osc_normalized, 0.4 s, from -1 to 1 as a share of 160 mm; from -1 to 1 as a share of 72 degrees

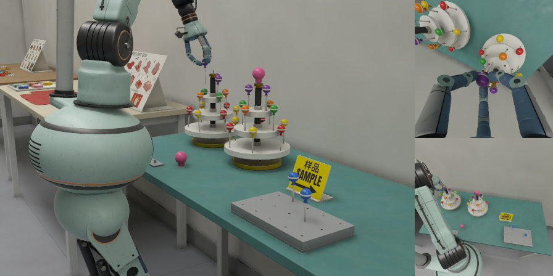R 478 278 329, 20 -29 -93, 20 95 -26, 21, tips 0 -20 146, 14 8 146, -17 9 146. Base. Camera -503 -1315 499, 51 82 -24, 85 -53 0

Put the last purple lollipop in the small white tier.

[0.120, 0.252, -0.140, -0.006, -0.004, 0.020, 0.92, 0.000, 0.000, 0.000, 0.000, 0.000, 0.000, 0.000, 0.000, 0.000, 0.000, 0.000, 0.000]
